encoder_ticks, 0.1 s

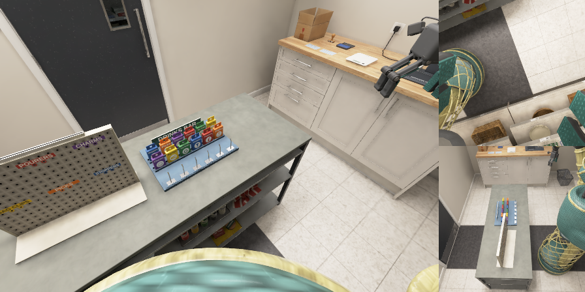R joints 160 -11 -38 112 24 -61 -47, 581 -450 529, 0 0 -100, 0 -100 0, 112. Torso joints 767. Base. Camera 130 2 795, 69 2 -73, 3 -100 0
3868,1919,1612,3325,2324,1359,1513,112,767,0,0,2048

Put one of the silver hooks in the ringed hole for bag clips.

3868,1918,1613,3326,2325,1360,1513,112,767,0,0,2124
